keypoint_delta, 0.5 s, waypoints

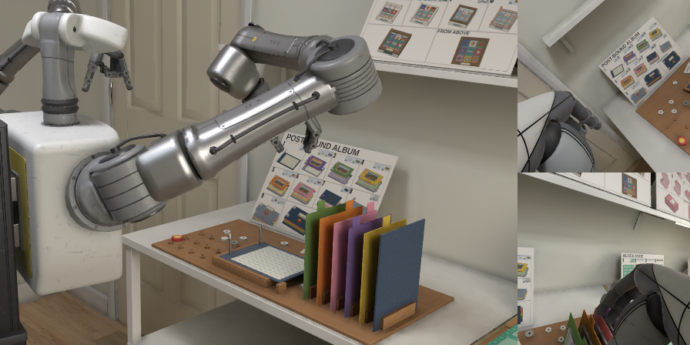R 86 327 1480, 16 93 34, 98 -17 1, 42, tips 14 21 134, 25 79 136, 6 78 135, -11 79 131. L -397 269 1867, 0 100 0, -84 0 -55, 73, tips 9 10 133, 17 -111 135, 7 -47 81, -11 -43 72. Base. Camera 697, 1 26 97, 100 -3 0

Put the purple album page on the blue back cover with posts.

R521567444562474537510482513t501510499i500487499m500489499r500487500 L500500500t500500500i500498500m500500500r500500501 B500500500
